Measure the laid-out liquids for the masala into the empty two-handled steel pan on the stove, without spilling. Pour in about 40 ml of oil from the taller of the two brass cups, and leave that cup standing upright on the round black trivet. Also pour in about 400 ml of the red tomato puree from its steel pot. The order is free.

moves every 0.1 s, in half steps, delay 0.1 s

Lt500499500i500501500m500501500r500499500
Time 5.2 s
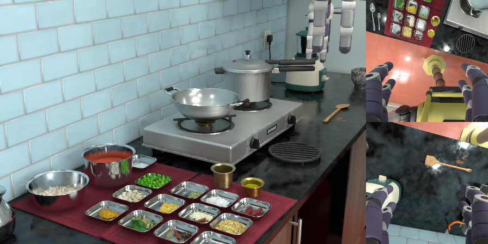C518 R649601825500600500470500405202t529383735i529616735m471616735r471384735e757539783 L590543565500600500530500595202t529617735i529383735m471383735r471617735e601484450

L497504502500502500500t500488500i500512500m500512500r500488500
L491508505500504500500
L479518512500508500500t500490500i500511500m500511500r500489500
L467530519500512500500t500494500i500511500m500511500r500489500
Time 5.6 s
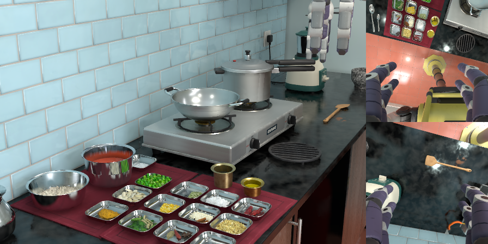C518 R649601825500600500469500405202t529383735i529616735m471616735r471384735e757539783 L589544565500600500532500595187t529607735i529394735m471394735r471606735e600485451

L454542524500516500500t500495500i500511500m500511500r500489500
L445548529500520500500t500494500i500511500m500511500r500489500e463522523
L443550533500522500500t500493500i500511500m500511500r500489500e462522526
L444550532501522502500t500492500i500511500m500511500r500489500e462524526
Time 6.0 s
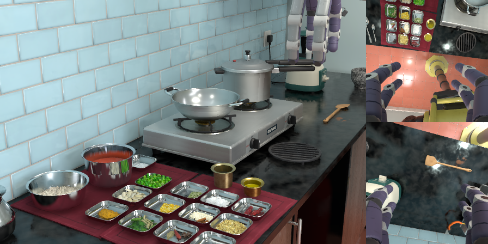C518 R649601825500600500470500405202t529383735i529616735m471616735r471384735e757539783 L579553571501600500545500590164t529598735i529408735m471408735r471592735e593489455

L442552531502522503500t500492500i500511500m500511500r500489500e461528524
L442552531502522503500t500492500i500511500m500511500r500489500e463528523
L442552531501522502500t500491500i500511500m500511500r500489500e462530526
L443552533501520502500t500491500i500511500m500511500r500488500e465530527
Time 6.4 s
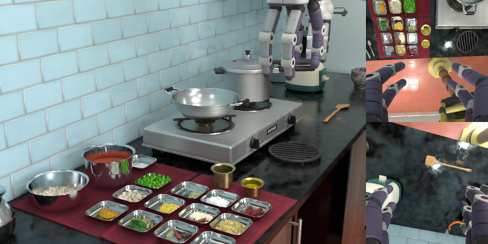C518 R649601825500600500470500405202t529383735i529616735m471616735r471384735e757539783 L567564578501600499559500581139t529587735i529422735m471422735r471578735e584494462

L442552531502520503500t500491500i500511500m500511500r500488500e466530526
L442552531502522503500t500491500i500512500m500512500r500488500e466532526
L442552531502524503500t500490500i500512500m500512500r500488500e466532526
L443554530502524503500t500490500i500512500m500512500r500488500e468532525
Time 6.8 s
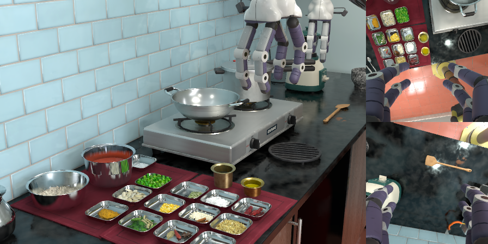C518 R649601825500600500469500405202t529383735i529616735m471616735r471384735e757539783 L556573583501600499570500572117t529577735i529434735m471434735r471565735e576501469

L448554530502524503500t500490500i500512500m500512500r500488500e470534524
L450556529502526503500t500489500i500512500m500512500r500488500e470536524
L449558527502524503500t500488500i500505500m500505500r500495500e472536523
L452560525501518502500t500488500i500505500m500505500r500495500e475532521
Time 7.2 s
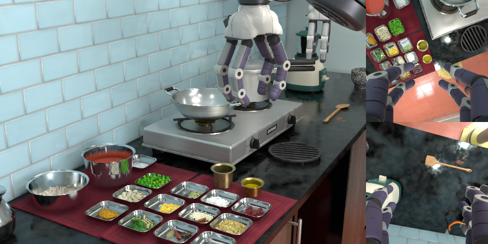C518 R649601825500600500469500405202t529383735i529616735m471616735r471384735e757539783 L543586590501600499583500555085t529561735i529450735m471450735r471549735e569509476

L454564524501512502500t500488500
L458566524502508503500t500498499i500507499m500507499r500493499
L462570522502506503500t500492498i500515497m500515497r500485497
L466572517502508503500t500496499i500504499m500504499r500496499e482534513
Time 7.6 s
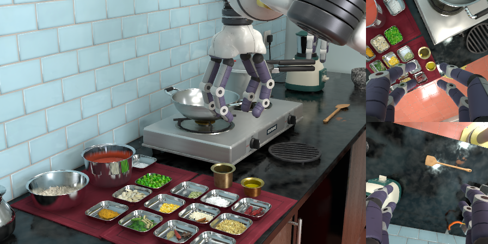C518 R649601825500600500469500405202t529383735i529616735m471616735r471384735e757539783 L534600596501600499588499547069t529551734i529456734m471456734r471544734e563516482

L470574517504508502500t500490499i500507498m500507498r500493498e483532510
L471576514502508503500t500500501i500491502m500491502r500509502
L477566513502506503500
L483556510501506502500
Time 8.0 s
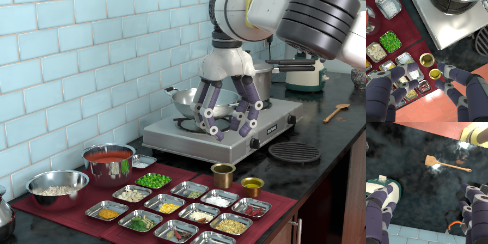C518 R649601825500600500469500405202t529383735i529616735m471616735r471384735e757539783 L528615599501600499591500542059t529544734i529459734m471459734r471541734e559524486

L488540507r500503500
L490524503502502503500
L494512501
hold
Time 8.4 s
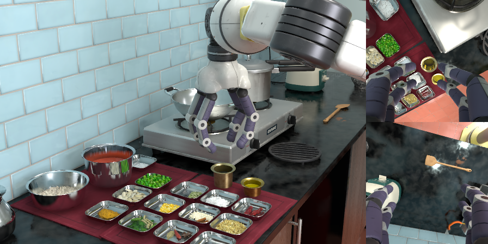C518 R649601825500600500470500405202t529383735i529616735m471616735r471384735e757539783 L525623600500600499592500540066t529546734i529454735m471454735r471546735e556529487

L500502500502500499500
hold
hold
L501506502
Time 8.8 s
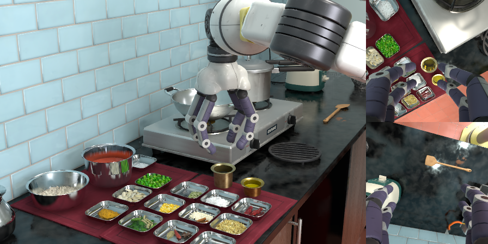C518 R649601825500600500469500405202t529383735i529616735m471616735r471384735e757539783 L525623600500600500592500540066t529546734i529454735m471454735r471546734e556530487

L503514505500498500500
L506532510500496500500e498504513
L506550515500496500500
L507564512500496500500
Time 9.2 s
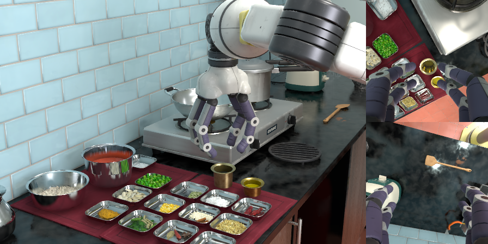C518 R649601825500600500469500405202t529383735i529616735m471616735r471384735e757539783 L526627601500600500591500541066t529546734i529454735m471454735r471546734e556530488

L504570507
L500570500
L500566500
L498554501501500502500e494518501
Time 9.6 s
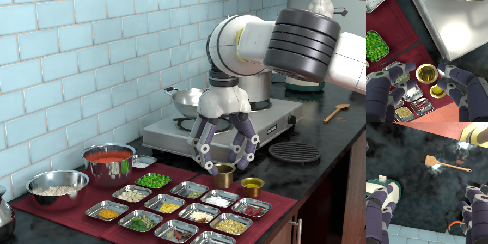C518 R649601825500600500470500405202t529383735i529616735m471616735r471384735e757539783 L526643603501600500590500543066t529546734i529454735m471454735r471546734e553537491

L500542500
L502528499
L502520499
L500512500
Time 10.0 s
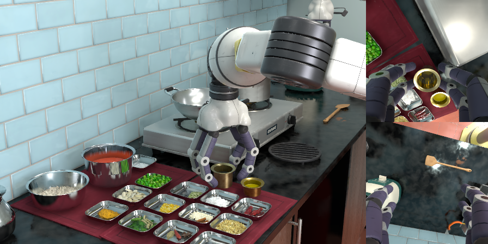C518 R649601825500600500469500405202t529383735i529616735m471616735r471384735e757539783 L526651603500600500590500543066t529546734i529454735m471454735r471546734e552540491

hold
hold
Lt500499500i500502500m500502500r500499500
Lt500495500i500506500m500506500r500495500
hold
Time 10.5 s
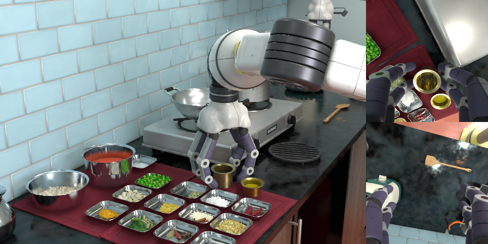C518 R649601825500600500470500405202t529383735i529616735m471616735r471384735e757539783 L526652603500600500590500543065t529545734i529455735m471454735r471546734e552541491

Lt500495500i500506500m500506500r500495500
Lt500495500i500506500m500506500r500495500
Lt500495500i500506500m500506500r500495500
Lt500495500i500506500m500506500r500495500
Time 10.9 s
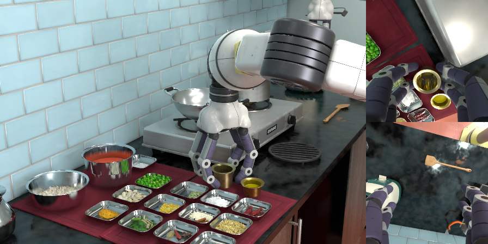C518 R649601825500600500470500405202t529383735i529616735m471616735r471384735e757539783 L526652603500600500590500543050t529538734i529462735m471462735r471539734e552541491

Lt500495500i500506500m500506500r500495500
Lt500495500i500506500m500506500r500495500
Lt500496500i500506500m500506500r500496500
Lt500496500i500506500m500506500r500496500
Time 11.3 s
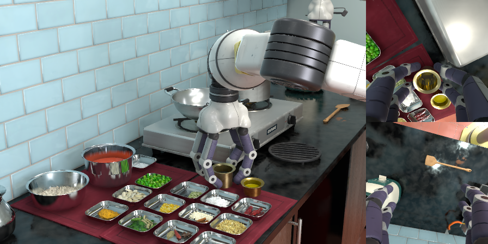C518 R649601825500600500470500405202t529383735i529616735m471616735r471384735e757539783 L526652603500600500590500543036t529531734i529470735m471470735r471533734e552541491

Lt500496500i500506500m500506500r500496500
Lt500496500i500506499m500506499r500496500
Lt500496500i500506499m500500499r500495500
Lt500501500i500505500r500500501
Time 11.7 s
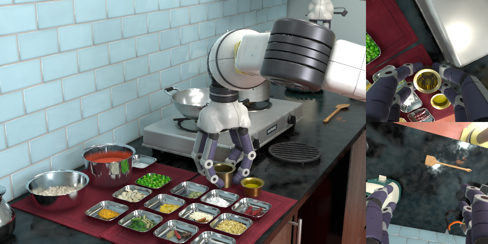C518 R649601825500600500470500405202t529383735i529616735m471616735r471384735e757539783 L526652603500600500590500543026t529527734i529476735m471475735r471529734e552541491

Lt500499500i500501500m500503500r500499500
Lt500495498i500506497m500511497r500493497
Lt500490497i500512495m500516495r500486495
Lt500489496i500515494m500516494r500484494
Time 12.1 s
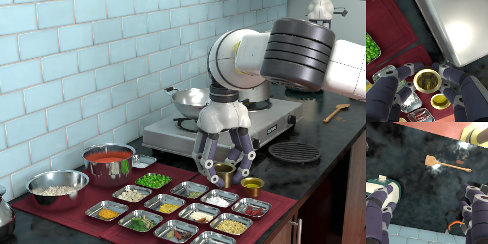C518 R649601825500600500469500405202t529383735i529616735m471616735r471384735e757539783 L526652603500600500590500543022t530526734i529478734m471476734r471528735e552541491

hold
hold
L500494500
L500486500
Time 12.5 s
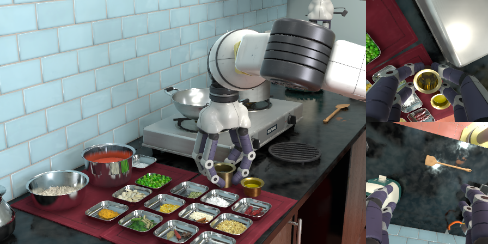C518 R649601825500600500469500405202t529383735i529616735m471616735r471384735e757539783 L526652603500600500590500543018t530524734i529480733m471478734r471526734e552541491

L500470500
L499452498
L497434499
L496416498e513462495
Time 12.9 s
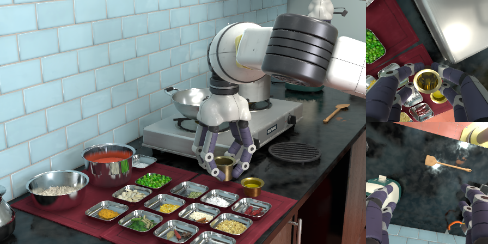C518 R649601825500600500469500405202t529383735i529616735m471616735r471384735e757539783 L526645603500600500590500543018t530524734i529480733m471478734r471526734e553539490

L498404501e517454497
L500400504e518454504
L499404510503500501500e517460502
L496404514506498503500e518460495
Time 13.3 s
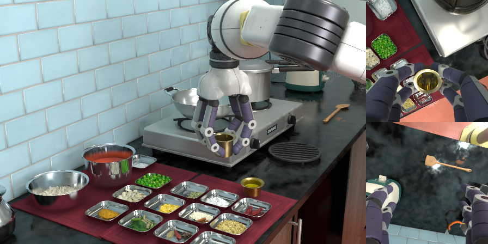C518 R649601825500600500469500405202t529383735i529616735m471616735r471384735e757539783 L526625603500600501590500543018t530524734i529480733m471478734r471526734e556530489

L499406519509496504500e517462493
L499406523510496506500t499491497i500514495m500515495r500485495e517464497
L498412533510496506500e516468505
L497420548513496506500e513472515
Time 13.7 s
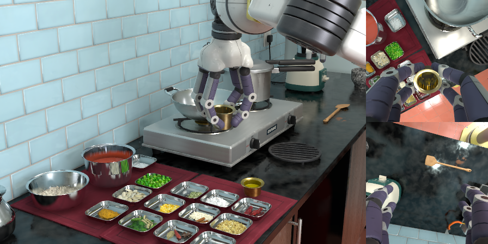C518 R649601825500600500469500405202t529383735i529616735m471616735r471384735e757539783 L525605608496600508589500545018t530524734i529480733m471479734r471526734e559522487

L495436565516498507500e509478525
L489452578518496511500
L489474587518496511500
L488490592519496510500
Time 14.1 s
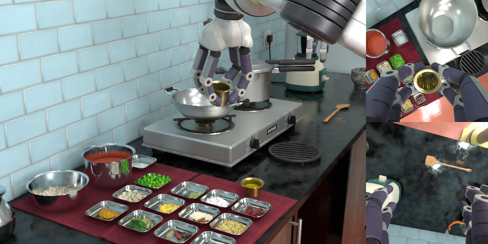C518 R649601825500600500469500405202t529383735i529616735m471616735r471384735e757539783 L524593622490598518588500548018t530524734i529480733m471479734r471526734e562518492

L484500594518498511500
L483504595518498511500e499506547
L483508595517498509500e498508549
L483512595516498507500e497514552
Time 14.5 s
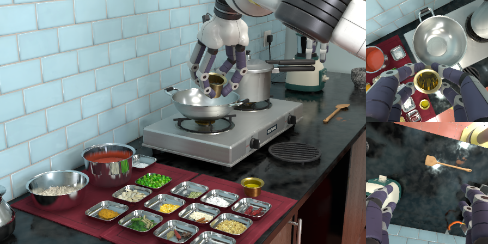C518 R649601825500600500470500405202t529383735i529616735m471616735r471384735e757539783 L520592643484595528587500549018t530524734i529480734m471479734r471526734e561519503

L479516592514500508500e498518557
L478518591512500509500e499520558
L479518592512500509500e500522560
L479520592514498508500e501524559
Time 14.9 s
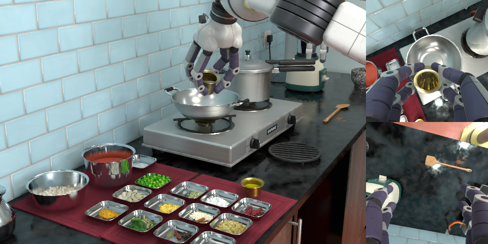C518 R649601825500600500470500405202t529383735i529616735m471616735r471384735e757539783 L516595662481592535587500550018t530524734i529480734m471479734r471526734e561522517

L479520585512498509500e504524555
L482516574511500507500e504520548
L486512561510500506500
L487510546508500507500
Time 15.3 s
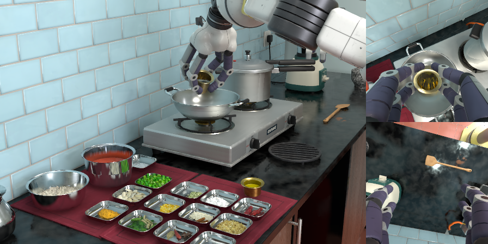C518 R649601825500600500469500405202t529383735i529616735m471616735r471384735e757539783 L512598680478589540587499550018t530524734i529480734m471479734r471526734e562527531

L489508534
L492506523505498504500
L497504511
hold
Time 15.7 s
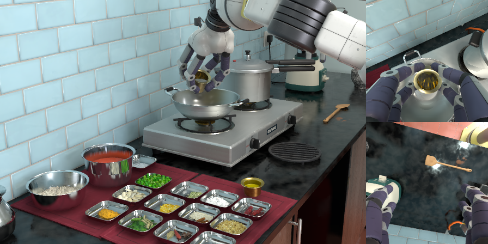C518 R649601825500600500469500405202t529383735i529616735m471616735r471384735e757539783 L510600686475587542586500551018t530524734i529480734m471479734r471526734e563530537

hold
hold
L500500500
hold
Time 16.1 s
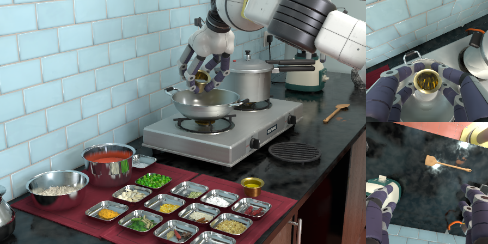C518 R649601825500600500469500405202t529383735i529616735m471616735r471384735e757539783 L510600686475587543586500551018t530524734i529480734m471479734r471526734e563530537

hold
hold
hold
hold
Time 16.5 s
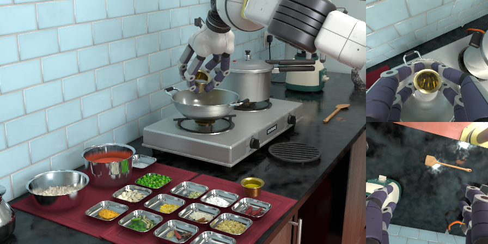C518 R649601825500600500469500405202t529383735i529616735m471616735r471384735e757539783 L510600686475587543586500551018t530524734i529480734m471479734r471526734e563530537

hold
hold
L500500500504500502500
L500500500507500505500
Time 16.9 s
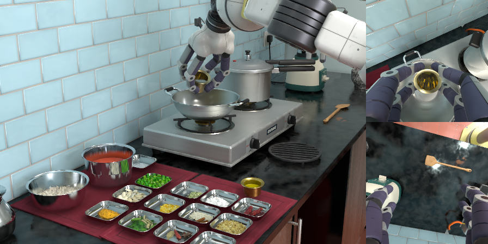C518 R649601825500600500469500405202t529383735i529616735m471616735r471384735e757539783 L510600687475587543586500551018t530524734i529480734m471479734r471526734e563530537

L501502497510500506500
L501502497513502506500
L500502496516502507500
L502502496517500509500
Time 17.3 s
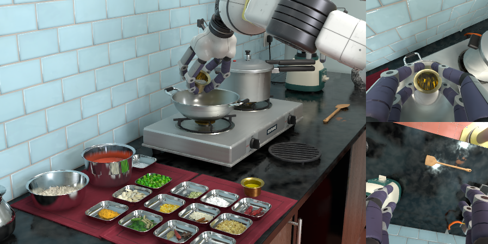C518 R649601825500600500469500405202t529383735i529616735m471616735r471384735e757539783 L510600687470581550586501550018t530524734i529480734m471479734r471526734e561529531

L502498496517500509500
L503496498516502507500
L500494496516502507500
L500496496516500507500
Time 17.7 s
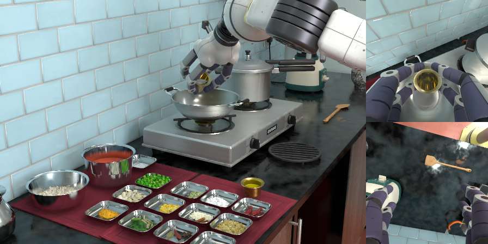C518 R649601825500600500469500405202t529383735i529616735m471616735r471384735e757539783 L510600687465574558586501551018t530524734i529480733m471479734r471526734e560528522

L502494496516500507500
L505494497514502508500e499490470
L502496495514502508500
L502496496516500507500
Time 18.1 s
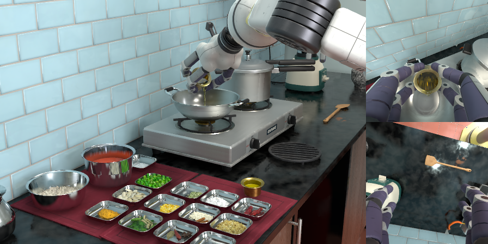C518 R649601825500600500469500405202t529383735i529616735m471616735r471384735e757539783 L510598686461565566586500551018t530524734i529480733m471479734r471526734e559526516

L502496495516500507500
L502498496515500510500e491512473
L502498496515502510500
L503496498516502507500
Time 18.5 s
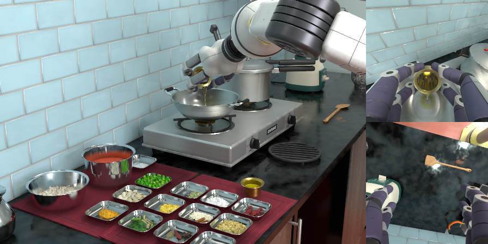C518 R649601825500600500470500405202t529383735i529616735m471616735r471384735e757539783 L510597686457553573586501551018t530524734i529480733m471479734r471526734e558528510

L502496496513500506500e483536475
L502498496513500506500
L502496499510500506500
hold
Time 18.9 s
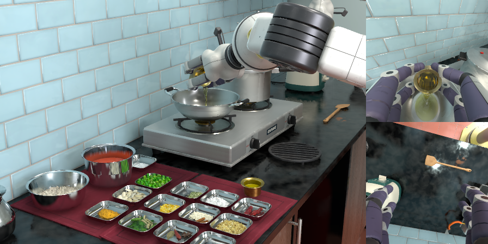C518 R649601825500600500469500405202t529383735i529616735m471616735r471384735e757539783 L511596685454543578586500551018t530524734i529480733m471479734r471526734e554535505

L498498501
L500498500
hold
hold
